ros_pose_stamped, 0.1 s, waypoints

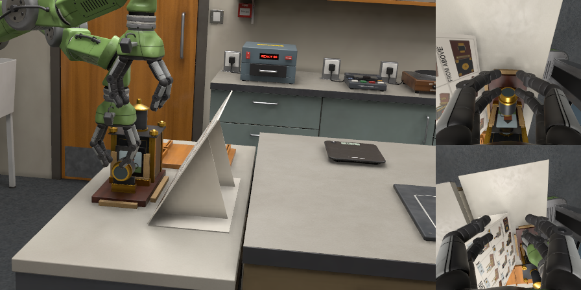R 542 -391 306, 0 0 -100, -99 14 0, 59, tips 18 -38 147, 18 37 147, -18 38 147, -18 -38 147. L 456 -241 129, 0 3 -100, -100 0 0, 24, tips 19 20 146, 18 -20 147, -18 -20 146, -18 20 147. Base. Camera 797 -1625 543, -7 97 -25, 99 8 6
right_pose: {position: {x: 0.5420, y: -0.3906, z: 0.3064}, orientation: {x: -0.654, y: 0.756, z: -0.001, w: 0.000}}
right_gripper: {position: 0.0593}
right_thumb: {thumb_x: 0.0185, thumb_y: -0.0379, thumb_z: 0.1468}
right_index: {index_x: 0.0184, index_y: 0.0374, index_z: 0.1467}
right_middle: {middle_x: -0.0184, middle_y: 0.0382, middle_z: 0.1466}
right_ring: {ring_x: -0.0184, ring_y: -0.0376, ring_z: 0.1465}
left_pose: {position: {x: 0.4564, y: -0.2411, z: 0.1293}, orientation: {x: -0.706, y: 0.708, z: 0.009, w: 0.010}}
left_gripper: {position: 0.0243}
left_thumb: {thumb_x: 0.0185, thumb_y: 0.0202, thumb_z: 0.1463}
left_index: {index_x: 0.0184, index_y: -0.0200, index_z: 0.1469}
left_middle: {middle_x: -0.0184, middle_y: -0.0199, middle_z: 0.1463}
left_ring: {ring_x: -0.0184, ring_y: 0.0200, ring_z: 0.1467}
base: {forward: 0.0000, left: 0.0000, turn_left: 0.000}

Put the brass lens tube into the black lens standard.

right_pose: {position: {x: 0.5421, y: -0.3903, z: 0.3066}, orientation: {x: -0.655, y: 0.756, z: 0.001, w: 0.002}}
right_gripper: {position: 0.0598}
right_thumb: {thumb_x: 0.0184, thumb_y: -0.0383, thumb_z: 0.1466}
right_index: {index_x: 0.0184, index_y: 0.0377, index_z: 0.1468}
right_middle: {middle_x: -0.0184, middle_y: 0.0385, middle_z: 0.1466}
right_ring: {ring_x: -0.0184, ring_y: -0.0377, ring_z: 0.1466}
left_pose: {position: {x: 0.4554, y: -0.2550, z: 0.1920}, orientation: {x: -0.705, y: 0.709, z: 0.010, w: 0.009}}
left_gripper: {position: 0.0246}
left_thumb: {thumb_x: 0.0185, thumb_y: 0.0200, thumb_z: 0.1467}
left_index: {index_x: 0.0184, index_y: -0.0204, index_z: 0.1470}
left_middle: {middle_x: -0.0184, middle_y: -0.0205, middle_z: 0.1470}
left_ring: {ring_x: -0.0184, ring_y: 0.0202, ring_z: 0.1467}
base: {forward: -0.0001, left: -0.0009, turn_left: 0.000}
